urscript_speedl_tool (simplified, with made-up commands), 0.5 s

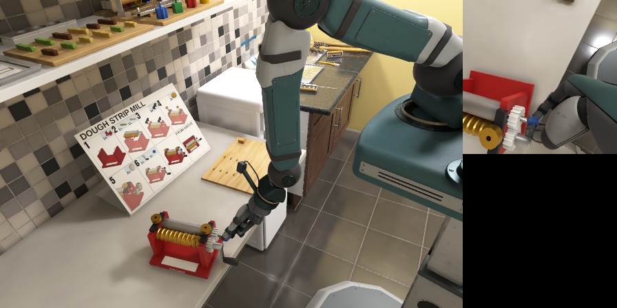R -60 638 514, -77 45 -45, 21 85 49, 3, tips 15 34 124, 16 60 125, 7 45 63. Base. Camera 1585, -5 59 81, 100 8 0

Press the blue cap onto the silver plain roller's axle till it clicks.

speedl(in_tool([0.007, 0.001, 0.004, 0.00, 0.00, 0.00]), a=5)
rq_move(255)
set_thumb([0.000, 0.000, 0.000])
set_index([0.000, 0.000, 0.000])
set_middle([0.000, 0.000, 0.000])
set_base([0.000, 0.000, 0.000])
